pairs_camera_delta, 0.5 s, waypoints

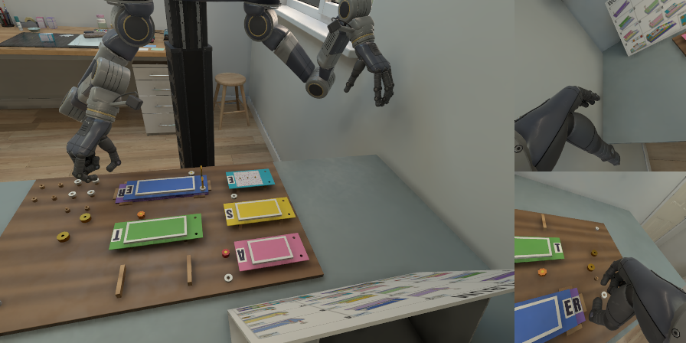R -374 12 644, 4 83 56, -50 50 -70, 14, tips 18 27 107, 17 68 108, 6 43 74, -10 40 66, -21 39 60. L 309 -223 774, -5 80 59, -56 -52 65, 96, tips 15 12 123, 21 -106 124, 4 -106 125, -13 -107 122, -28 -104 102. Base. Camera 1311, 8 -78 -62

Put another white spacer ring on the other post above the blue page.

R: position x=-47 y=+25 z=+13 rotation rx=+0.1 ry=+1.7 rz=+1.8 grip=+1 thumb thumb_x=+0 thumb_y=-1 thumb_z=+0 index index_x=+0 index_y=+0 index_z=+0 middle middle_x=+0 middle_y=+0 middle_z=+0 little little_x=+0 little_y=+0 little_z=+0 | L: position x=+0 y=+0 z=+0 thumb thumb_x=+0 thumb_y=+0 thumb_z=+0 | base forward=+0 left=+0 turn_left=+0.0
